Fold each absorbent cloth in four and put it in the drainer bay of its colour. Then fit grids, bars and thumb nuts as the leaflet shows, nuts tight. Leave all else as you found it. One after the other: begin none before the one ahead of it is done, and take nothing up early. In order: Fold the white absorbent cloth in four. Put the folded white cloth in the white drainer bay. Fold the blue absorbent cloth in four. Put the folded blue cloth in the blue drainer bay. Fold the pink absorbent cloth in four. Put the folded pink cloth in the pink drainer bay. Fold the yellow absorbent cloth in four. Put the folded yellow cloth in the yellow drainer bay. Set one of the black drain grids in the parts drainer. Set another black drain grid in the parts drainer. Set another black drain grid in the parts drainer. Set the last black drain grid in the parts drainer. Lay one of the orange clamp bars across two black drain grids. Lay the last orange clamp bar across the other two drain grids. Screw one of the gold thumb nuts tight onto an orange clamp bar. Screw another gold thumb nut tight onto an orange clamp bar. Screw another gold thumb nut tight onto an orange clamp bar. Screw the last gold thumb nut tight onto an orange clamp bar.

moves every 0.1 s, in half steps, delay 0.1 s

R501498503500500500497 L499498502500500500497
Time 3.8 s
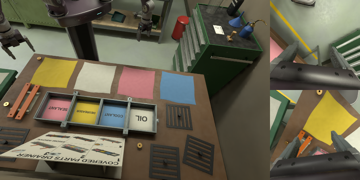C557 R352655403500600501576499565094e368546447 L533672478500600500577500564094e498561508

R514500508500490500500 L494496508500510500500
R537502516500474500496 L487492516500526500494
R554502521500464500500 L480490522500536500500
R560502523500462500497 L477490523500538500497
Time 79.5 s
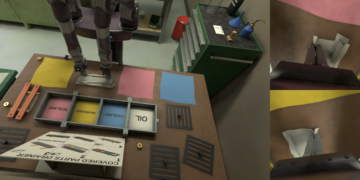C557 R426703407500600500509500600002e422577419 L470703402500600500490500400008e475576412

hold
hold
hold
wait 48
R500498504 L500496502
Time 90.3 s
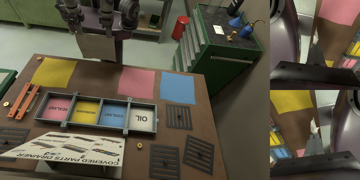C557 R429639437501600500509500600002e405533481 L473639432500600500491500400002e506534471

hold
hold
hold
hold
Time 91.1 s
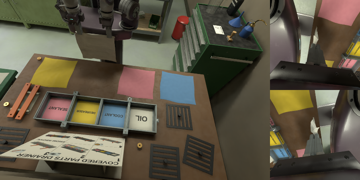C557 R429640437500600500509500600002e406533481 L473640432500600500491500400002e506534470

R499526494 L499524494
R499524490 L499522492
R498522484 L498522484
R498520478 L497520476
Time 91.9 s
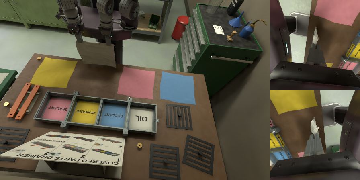C557 R428650428501600501510499600002e413535465 L472650423500600500491500400002e496535457

R496518464 L496520464
R496520464 L496520464
R494524464 L496522464
R494528462 L496526464
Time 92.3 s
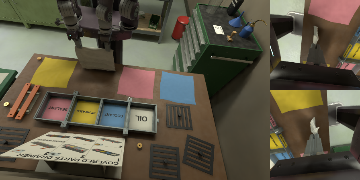C557 R427654420501600501509499600002e415538455 L471654416500600500491500400002e491538448

R496530462 L496530462
R496532462 L496532460
R496534460 L496534460
R496536460 L496536460
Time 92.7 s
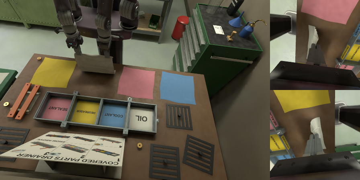C557 R426661412501600501510499600002e417543444 L471661407500600500490500400002e487543438

R496536460 L494536460
R496536462 L494534460
R496536462 L496536462
R496536462 L496538462
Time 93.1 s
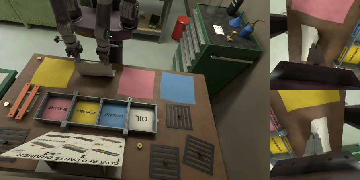C557 R425670403500600501509499600002e418549433 L470669399500600500490500400002e483549428

R496538462 L496538462
R496538464 L496536464
R496538464 L496536464
R496538462 L496538462
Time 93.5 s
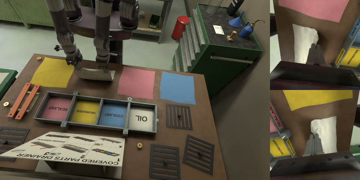C557 R425678395500600501509499600002e418557424 L469678391500600500490500400002e481557419

R496538464 L496538462
R496538464 L496538464
R496536466 L495536468
R497534470 L495534470
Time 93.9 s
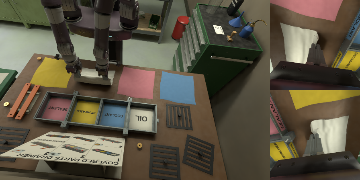C557 R424687387500600501510499600002e418565416 L468687383500600500490500400002e479565411

R496532476 L497532474
R496530478 L498530478
R498530480 L498530480
R498530482 L498530480
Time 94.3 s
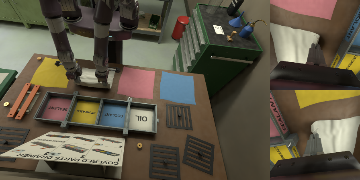C557 R423694382500600501510499600002e418573411 L467694378500600500490500400002e478572406

R498528484 L498528482
R499524486 L499524486
R499516488 L499516490
R499510490498500500514 L499510492498500500514
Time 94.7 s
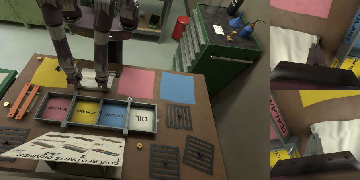C557 R423699379500600500510500600002e418578408 L467699374500600500490500400002e478578403

R500506496498500502508 L499504494498500500508
R500502496500500500514 L500502496500500500511
R502498498500500500500
R500496498500500500503 L500498498500500500510
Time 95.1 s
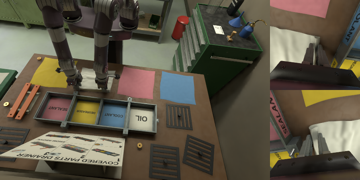C557 R423700377500600500509500600021e418579407 L467700373500600500490500400021e478579402

R500488498 L500490496
R500480496500500500504 L500480496500500500504
R500472496 L500470496
R500468498500500500509 L500466500500500500509
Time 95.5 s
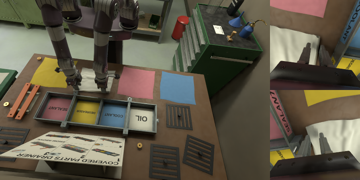C557 R423697376500600500509500600028e418577408 L467697372500600500490500400028e478577403

R501468514 L501470514
R503474532500502500510 L503474532500500500510
R505480550 L505480550
R506486560500500500504 L506484560500500500503
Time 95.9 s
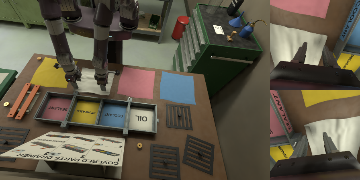C557 R423691382500600500510500599047e418571412 L467691377500600500490500400047e479571407

R506492560 L508492559
R506500554500500500503 L508500553500500500504
R507506550 L505506550
R507510548502500500504 L505510548500500500504
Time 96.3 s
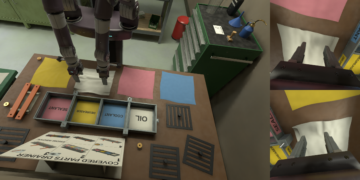C557 R424691393500600499510501599054e420567416 L469691388500600499491499400054e478567411

R505514550 L505514550
R505518546 L505516546
R503512530 L503512530
hold
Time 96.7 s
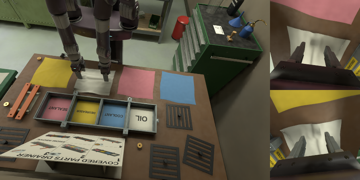C557 R425694401500600500510500599058e421568417 L469694397500600499490499400058e476568413

hold
hold
hold
R499510488500500500504e500500502 L499510488500500500504e496510482
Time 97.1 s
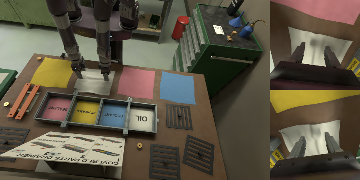C557 R425694401500600500510500599058e421568417 L469694397500600499490499400058e476568413

R499520476500500500508e500524478 L497522474500500500507e496512484
R499526468e500516482 L497528468e497530472
R497526470e499528474 L497526470e496516484
R498522482e499516486 L498522482e498524480
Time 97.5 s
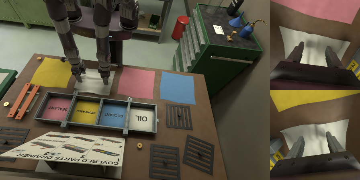C557 R425699395500600501510499599066e421574413 L469700391500600500490500400065e476574408

R499516494498500500500e501518488 L499516494e499512492
R500514502 L500514502e499516492
R500514504 L500512504e499514494
R500508502 L500508502e499510494
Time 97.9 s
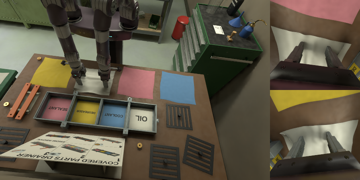C557 R425703394500600500510500599066e421577411 L469703390500600500490500400065e475577406

R500504502 L500504500e502506496
Le502502498
hold
R500502502500500500490 L500500500500500500490
R500502502500500500490 L500500502500500500490
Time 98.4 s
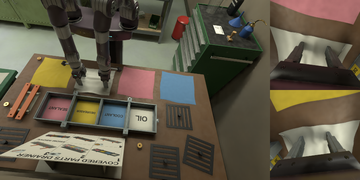C557 R425703394500600500510500599065e421578411 L469704390500600500490500400061e475578405

hold
hold
hold
R500502500498500500492 L500500502500500500493
hold
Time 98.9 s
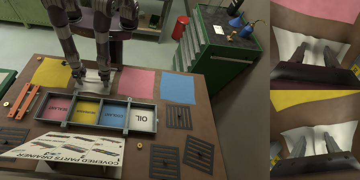C557 R425703394500600501510499599056e421578411 L469704390500600500490500400055e475578405

hold
hold
R500502502500500500491 L500502500500500500491
hold
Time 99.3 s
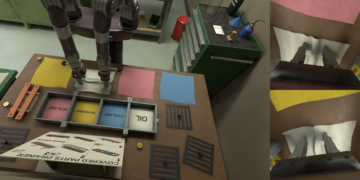C557 R425703394500600500510500599039e421578411 L469704390500600500490500400040e475578405

hold
hold
R500502502498500500492 L500502502500500500492
hold
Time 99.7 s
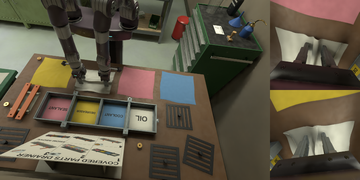C557 R425703394500600500510500599032e421578411 L469704390500600500490500400032e475578405

hold
hold
R500502502500500500492 L500502502500500500492
hold
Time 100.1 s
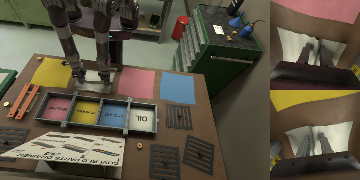C557 R425703395500600500510500599024e421578411 L469704390500600500490500400024e475578405

hold
hold
R500502500500500498491 L500502502500500500491
hold
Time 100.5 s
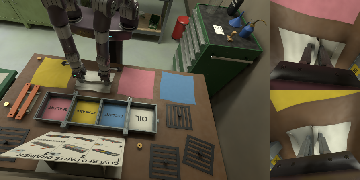C557 R425703394500600500510500599015e421578411 L469704390500600500490500400015e475578405

hold
hold
R500502502498500500494 L500502502500500502494
hold
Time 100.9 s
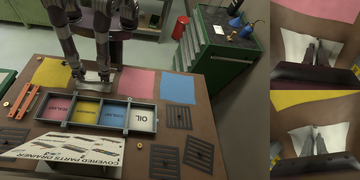C557 R425703394500600500510500599009e421578410 L469704390500600500490500400008e475578405

L500502502500500500500
hold
hold
hold
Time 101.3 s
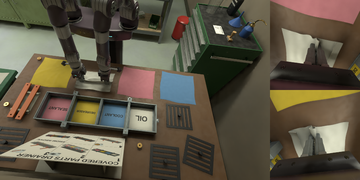C557 R425703394500600499510500599009e421578411 L469704390500600500490500400008e475578405

R500502502502500500495 L500502502500500500495
R500502502502500500495
R500504504500500500500
hold
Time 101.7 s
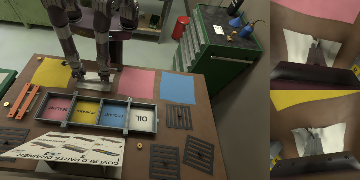C557 R425703394500600500510500599003e421578410 L469704390500600500490500400002e475578405

hold
L502502504500500500490
hold
hold
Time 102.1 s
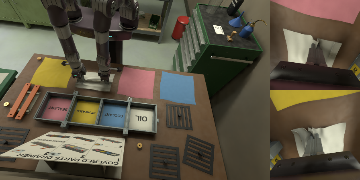C557 R425703394500600500510500600003e421578410 L469704390500600500490500400002e475578405

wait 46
R498496504 L502494502
R498488504 L502486504
R498480504 L500478504
R498472502 L500472504
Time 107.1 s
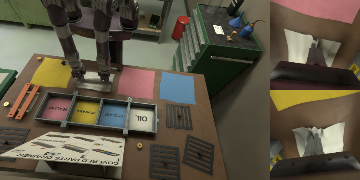C557 R425701394500600500510500599002e421576412 L469701390499600500490500400002e476575406

R498464502 L502464504
R500456502 L502456502
R500448502 L502448502
R498442502 L502442502
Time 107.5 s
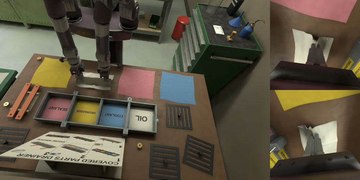C557 R425693394500600500510500599002e420568416 L469693390499600499490499400002e477568410

R498444502 L502444504
R498446502 L502448504
R500452504 L502454504
R499458506 L503458506
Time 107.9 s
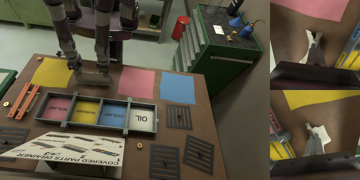C557 R425682395501600500510500599002e419560422 L469682390499600499490499400002e480559416

R499462510 L503462510
R499462514 L501464514
R500468518 L504470518
R500476522 L504476522
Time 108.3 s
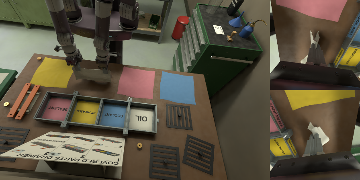C557 R425674397501600500510500599002e418554427 L469675392499600499491499400002e482554421

R503484532 L506482534
R505488546 L507488548
R506490562 L508490561
R508492574 L510492573
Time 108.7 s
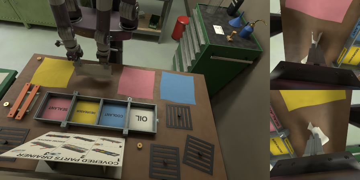C557 R426672405500600500510500599002e419550433 L470672401499600499490499400002e483550427

R508494574 L510494573
R505496566 L509496565
R503500552 L507500552
R504502540 L506502540
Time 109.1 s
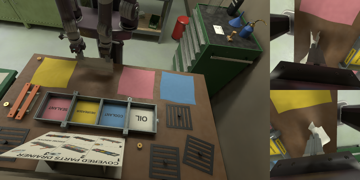C557 R427671418500600499510501599002e420547440 L471671414499600499490499400002e483547434

R503502532 L505502532
R501504530 L505504530
R501506524 L503506524
R500506518 L502506518
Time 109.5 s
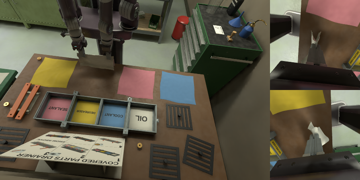C557 R428672424500600500510500600002e421547441 L471672419499600500490500400002e482547436

L503504510
R500500504
R500500502
hold
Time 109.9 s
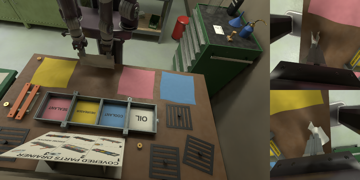C557 R428672425500600500510500600002e421547441 L472672420499600500490500400002e482547436

hold
hold
hold
hold
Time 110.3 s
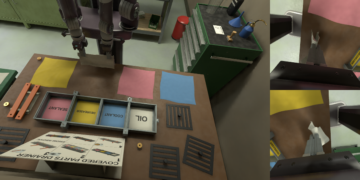C557 R428672425500600500510500599002e421547441 L472672420499600500490500400002e482547436

hold
hold
hold
hold
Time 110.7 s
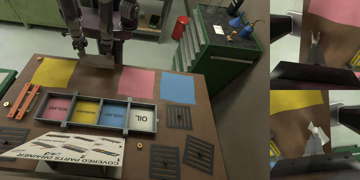C557 R428672425500600500510500599002e421547441 L472672420499600500490500400002e482547436

hold
hold
hold
hold
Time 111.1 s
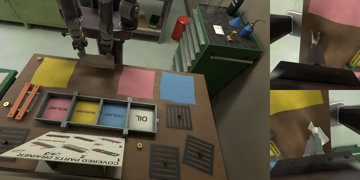C557 R428672425500600500510500599002e421547441 L472672420499600500490500400002e482547436

hold
hold
hold
R498506500 L500506502
R498514500 L500514500
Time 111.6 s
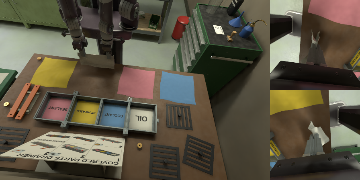C557 R428673425500600500510500599002e421548441 L472673420499600500491500400002e481547435

R500518498 L502518498
R499518492 L501518492
R496516482 L500516482
R495516472 L497516472
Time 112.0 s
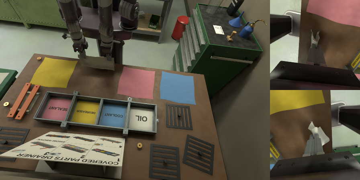C557 R428677423500600500510500599002e422551437 L471677418500600500490500400002e480551431

R494516462 L496516462
R493516452 L497518454
R493516452 L497518452
R493518454 L495518456
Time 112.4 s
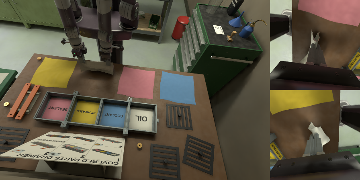C557 R427680414500600500510500600002e422555430 L471680409500600500490500400002e479555425

R494518458 L496518460
R494518462 L496518462
R495516468 L498516466
R497518472 L499518470
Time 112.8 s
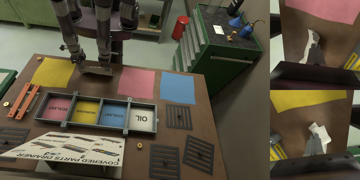C557 R426685406500600500510500599002e421560424 L470684401500600500490500400002e478559419

R497518476 L499518474
R496518476 L497518476
R496518476 L498520478
R496520476 L500522478
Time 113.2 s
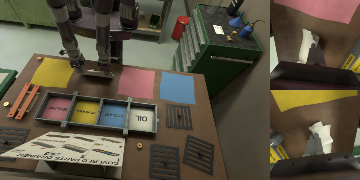C557 R425689400500600500510500599002e421564420 L469689396500600500490500400002e478564415

R497524474 L499524474
R497526472 L497526472
R495526472 L497528474
R495526474 L499526474
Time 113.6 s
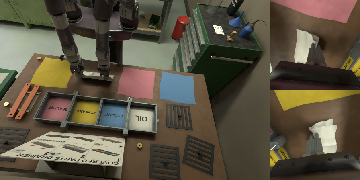C557 R425694394500600500510500599002e420570415 L469694390500600500490500400002e477570410

R496526476 L499524476
R498524478 L500522478
R498518482 L498520482
R497512486498500500509 L498516484498500500514
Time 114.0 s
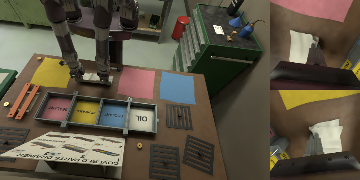C557 R424699390500600500510500599002e420575411 L468699385500600500491500400002e477575406

R497508490 L499508490498500500509
R499502494500500502516 L499502494498500500509
R500500496 L500500498
R500498496 L500500496
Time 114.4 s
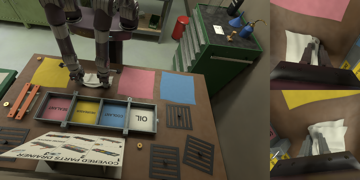C557 R424701388500600501510499599023e420577410 L468701383499600499491499400022e477576405

R499498492 L499498492
R499498488 L499498488500500500503
R498498482 L498498482
R498498478498500500504 L498498478
